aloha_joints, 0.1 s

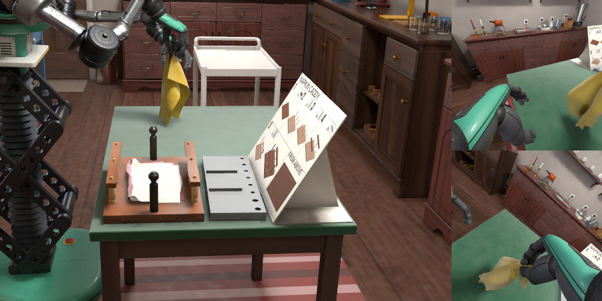R joints 55 12 -58 101 22 -96 59, 470 49 1011, -1 3 -100, 100 5 0, 0, tips 13 35 125, 21 48 121, 4 50 121, -10 38 59, -21 37 55. L joints 13 56 -19 98 80 -46 15, 482 259 918, -3 -55 -83, -100 7 -1, 60, tips 8 -11 124, 21 -85 125, 4 -85 125, -10 -38 58, -21 -37 55. Torso joints 323. Base. Camera 371 -1967 1406, 13 93 -34, 99 -13 3
[0.235, 0.975, -0.330, 1.704, 1.402, -0.810, 0.258, 0.62, 0.008, -0.011, 0.124, 0.021, -0.085, 0.125, 0.004, -0.085, 0.125, -0.010, -0.038, 0.058, -0.021, -0.037, 0.055, 0.953, 0.208, -1.020, 1.755, 0.377, -1.672, 1.028, 0.00, 0.013, 0.035, 0.125, 0.021, 0.048, 0.121, 0.004, 0.050, 0.121, -0.010, 0.038, 0.059, -0.021, 0.037, 0.055, 0.323, 0.000, 0.000, 0.000]

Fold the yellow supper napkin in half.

[0.227, 0.969, -0.307, 1.681, 1.477, -0.818, 0.210, 0.63, 0.008, -0.011, 0.123, 0.021, -0.085, 0.125, 0.004, -0.085, 0.125, -0.010, -0.038, 0.059, -0.020, -0.037, 0.055, 1.000, 0.210, -1.025, 1.761, 0.419, -1.693, 1.037, 0.00, 0.014, 0.040, 0.124, 0.020, 0.045, 0.119, 0.005, 0.048, 0.120, -0.010, 0.038, 0.059, -0.021, 0.037, 0.055, 0.323, 0.000, 0.000, 0.000]
